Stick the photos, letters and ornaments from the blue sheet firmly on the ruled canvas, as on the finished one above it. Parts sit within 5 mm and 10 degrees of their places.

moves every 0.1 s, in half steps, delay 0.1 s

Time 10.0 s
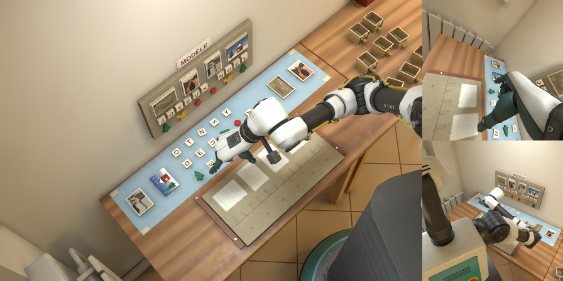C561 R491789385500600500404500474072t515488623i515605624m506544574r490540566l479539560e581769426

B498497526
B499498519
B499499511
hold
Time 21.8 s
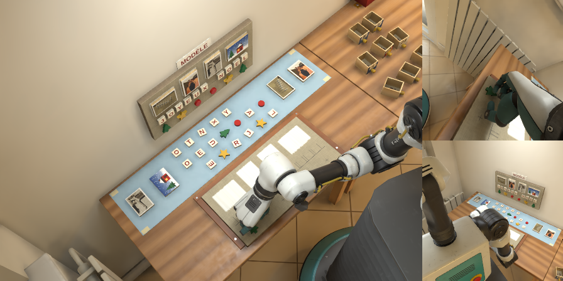C561 R506817355504600506427508432012t517528606i518566608m506544574r490541564l478540558e592790392

Rl501500501
Rr500499501
R501504498l501499501
R501510498
R501516498
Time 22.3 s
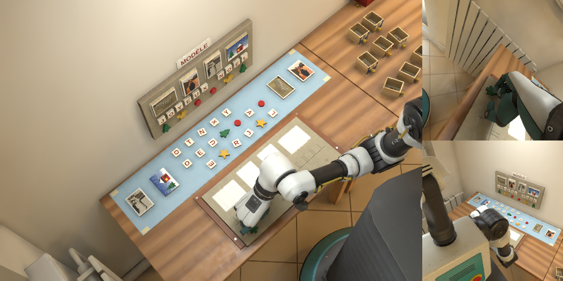C561 R506818355505600506427508432011t518528606i518566608m506544574r490540566l479539560e592790392

R501514498
hold
Ri499502502
R502510501
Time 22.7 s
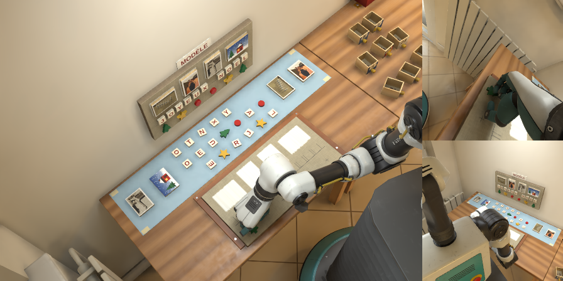C561 R506819354503600506427506432011t518528606i518564606m506544574r490540566l479539560e593790392

Ri499503502
Ri499503503
R504506502i499504504
R504502502i498504504
R502496501i498504504
R500488500
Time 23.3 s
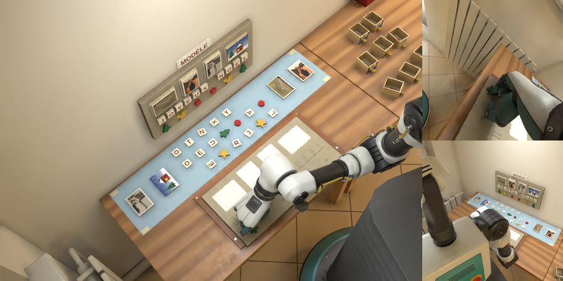C561 R506819355504600506427507432011t518528606i518565607m506544574r490540566l479539560e593790392

R500486500i499503503
Ri499502501
Ri500498498
hold
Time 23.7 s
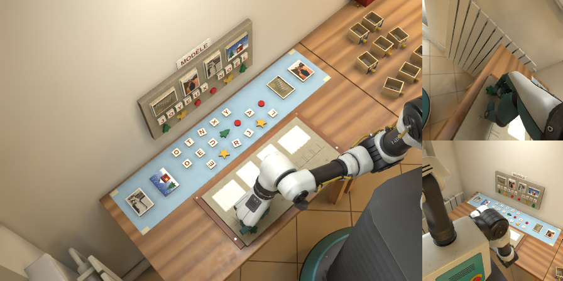C561 R506817355505600506427508432013t518528606i517568610m506544574r490540566l479539560e592789392

Ri501498498
R499496497t499494500i499505499
R495484502500504500500t499491500i499508499
R488470509500508500500
R473462529499518502500
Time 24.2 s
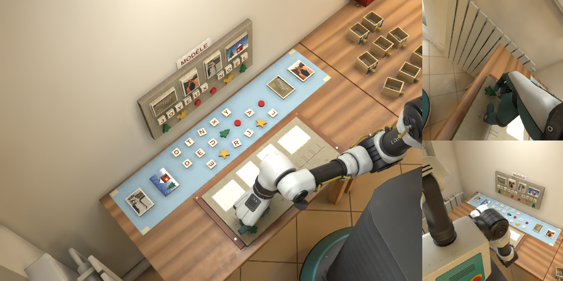C561 R505816355505600506426508433022t517521606i517572608m506544574r490540566l479539560e592789392

R456462547499532502500
R441472561499546502500
R434480566499554502500
R435490565499560502500
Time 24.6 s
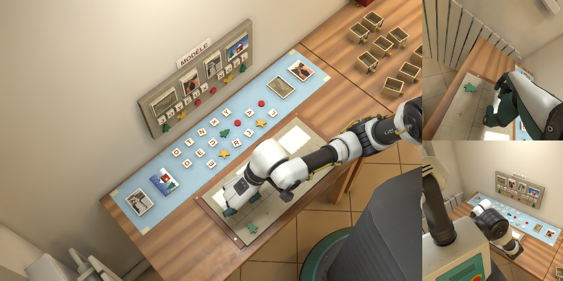C561 R496810365505600504412507453025t517519606i516574607m506544574r490540566l479539560e585785402

R441494559500562504500
R444498556500562504500
R448500554500560504500
R448504554500560504500
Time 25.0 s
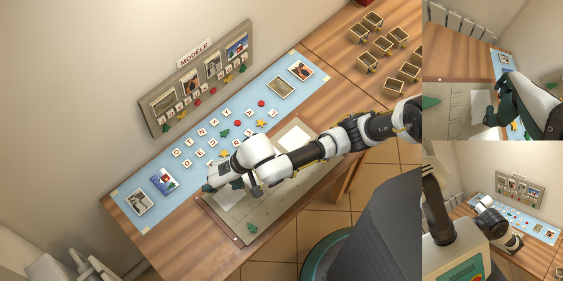C561 R484809378504600501400504493025t517519606i516574607m506544574r490540566l479539560e579783405

R448506554501562503500
R447510555501562503500
R445510554503560504500
R443516558503560504500
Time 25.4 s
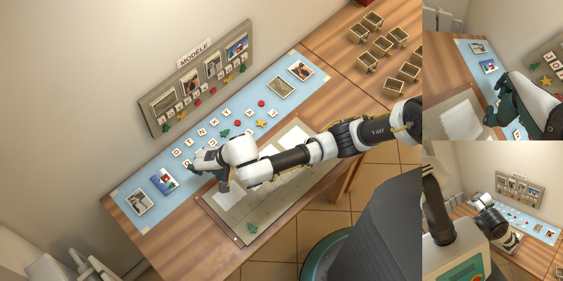C561 R473811389503600499406503535025t517519606i516574607m506544574r490540566l479539560e571783400

R440520560503560504500
R443524558503552504500
R451526548502540501500
R465528535502526501500
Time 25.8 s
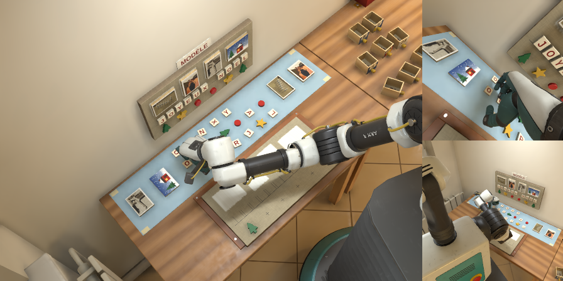C561 R461815401500600499426501567025t517519606i516574607m506544574r490540566l479539560e560780394

R479526522502516501500
R492516510
hold
hold
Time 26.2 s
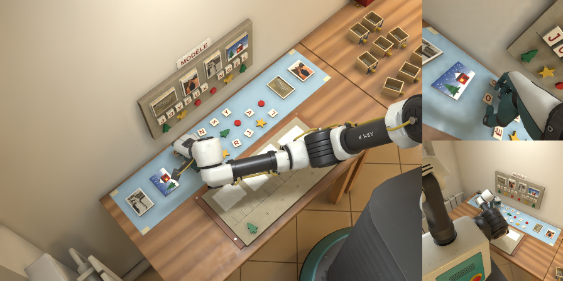C561 R456820406500600500433500575025t517519606i516574607m506544574r490540566l479539560e554777391

hold
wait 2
R504496500
hold
hold
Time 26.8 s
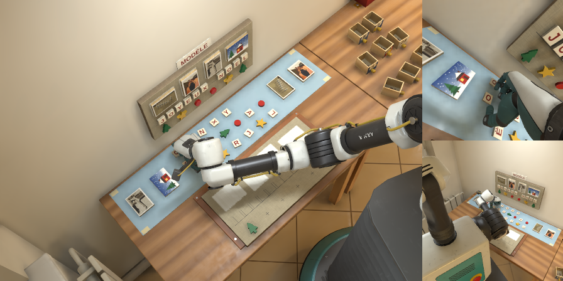C561 R456820406500600500433500574025t517519606i516574607m506544574r490540566l479539560e554777391

hold
R502508496500502500500t500504500i500495500
R500518496
R498518495t500504500
R499508497i500495500
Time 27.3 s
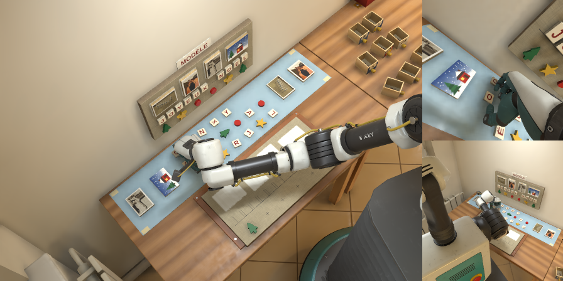C561 R457822405500600500434500575021t517522606i517571607m506544574r490540566l479539560e554778390

R501502498
R503500499t501503500i501495500
Rt501503500i501495500
Rt501504500i501495500
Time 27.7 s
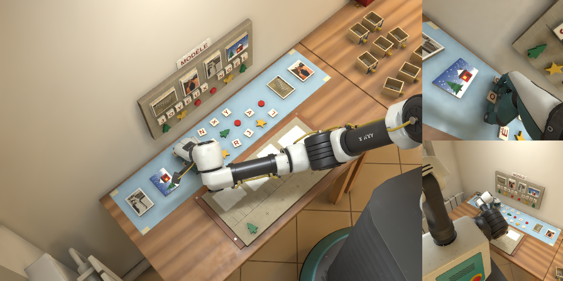C561 R456824405500600500434500575016t517524606i517566608m506544574r490540566l479539560e554778389

R503498499t500504500i499501500
Rt500504500i499501500
Rt500503500
Rt500501500i500499500
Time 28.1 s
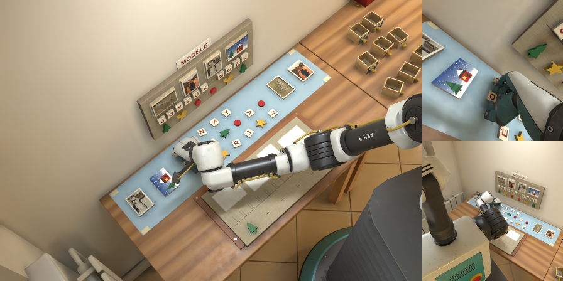C561 R456824405500600500434500575011t517529606i517566608m506544574r490540566l479539560e554778389

R503494499t500500499i501496498l500500499
R503490499t500502498i501494497m500500497r500500497l500500498
R501486498t500504498i501493497l501500497
R503482499i501495498m500500497r500500497
